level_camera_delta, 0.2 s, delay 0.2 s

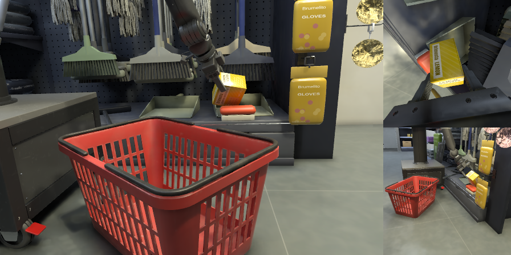R 107 92 992, 45 74 50, 6 -58 81, 69. Camera 406, -1 25 97, 100 4 0

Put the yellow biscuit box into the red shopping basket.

R500489499499500500490
